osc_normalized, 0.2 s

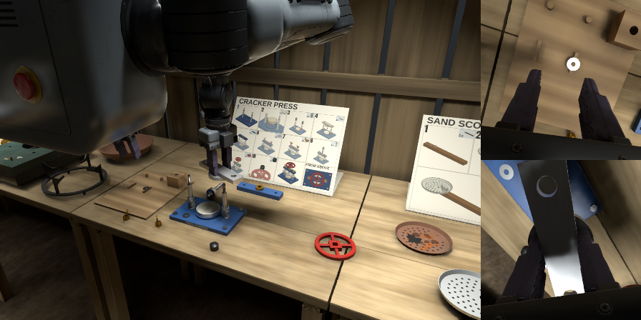R 383 -58 174, 0 0 -100, 91 -42 0, 36. L 402 287 153, 29 3 -96, 11 -99 1, 42. Base. Camera -368 -486 595, 82 40 -42, 43 -90 -2

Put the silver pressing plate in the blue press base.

[0.002, 0.173, -0.010, 0.010, -0.005, 0.361, 0.46, 0.000, 0.000, 0.000, 0.000, 0.000, 0.000, 0.12, 0.000, 0.000, 0.000]
